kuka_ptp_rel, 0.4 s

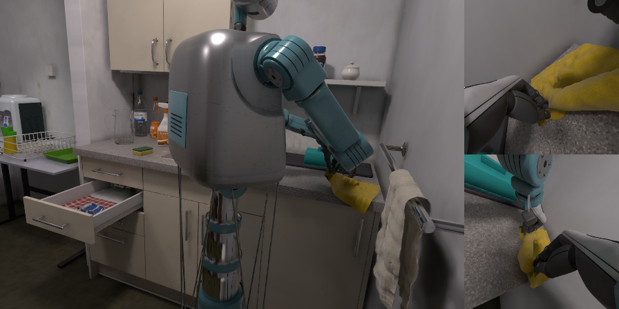R joints 44 12 -68 97 6 -92 75, 463 -21 386, 3 0 -100, 99 -15 3, 0, tips 13 42 124, 21 47 125, 4 49 125. L joints 58 -3 -53 24 62 -37 -31, 609 31 310, 3 -2 -100, -74 68 -4, 0, tips 14 -39 125, 22 -52 126, 3 -51 125. Torso joints 472. Base. Camera -396 -807 706, 44 86 -25, 89 -45 5

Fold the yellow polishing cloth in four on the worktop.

R: PTP_REL {A1 -0.04, A2 0.00, A3 -0.05, A4 0.17, A5 -0.08, A6 -0.15, A7 0.06}
L: PTP_REL {A1 -3.10, A2 7.84, A3 -2.78, A4 17.29, A5 -6.61, A6 -4.85, A7 14.06}
